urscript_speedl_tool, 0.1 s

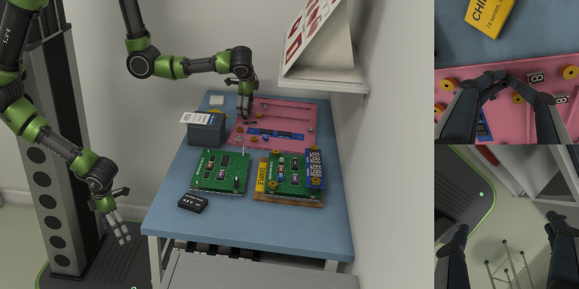R -307 901 973, 23 96 -17, 60 -28 -75, 126, tips 0 -75 146, 12 74 147, -12 74 147. L 117 675 1375, 0 100 0, 43 0 90, 4, tips 0 11 145, 12 -10 146, -12 -10 147. Base. Camera 1503, 1 51 86, 100 -2 0

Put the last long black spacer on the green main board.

speedl(in_tool([0.000, 0.000, 0.000, 0.00, 0.00, 0.00]), a=5) # right
rq_move(0) # right
set_thumb([0.000, 0.000, 0.000]) # right
set_index([0.000, 0.000, 0.000]) # right
set_middle([0.000, 0.000, 0.000]) # right
speedl(in_tool([-0.014, -0.045, -0.107, 0.00, 0.00, 0.22]), a=5) # left
rq_move(255) # left
set_thumb([0.000, 0.000, 0.000]) # left
set_index([0.000, 0.000, 0.000]) # left
set_middle([0.000, 0.000, 0.000]) # left
set_base([0.000, 0.000, 0.00])
